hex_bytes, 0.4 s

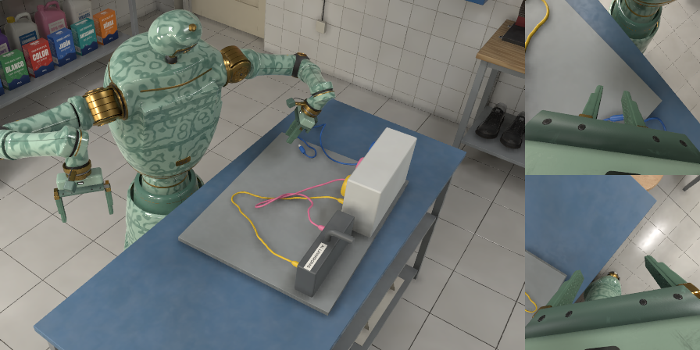R -424 1071 1058, 6 98 -19, -96 1 -28, 110. L 147 1194 1591, -47 88 -2, -4 0 100, 34. Base. Camera 2057, 3 65 76, 100 -4 0

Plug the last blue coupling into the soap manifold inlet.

80080080080080080000076F85C7B96537DCB51B01800800800
